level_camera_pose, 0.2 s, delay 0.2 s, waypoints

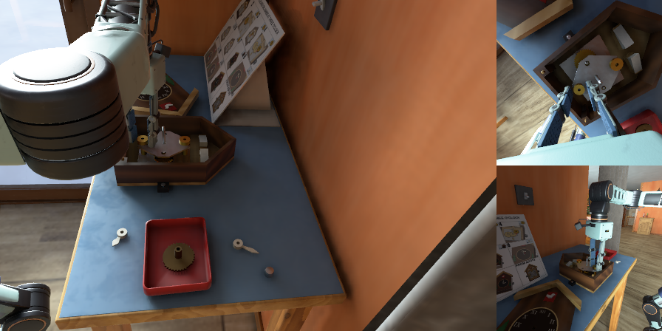R -174 470 601, 0 100 -1, 98 0 -21, 34. Camera 540, 9 66 75, 99 -13 0
R456618400500600499598500479034

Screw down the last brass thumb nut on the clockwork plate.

R456618400500600499568499427000
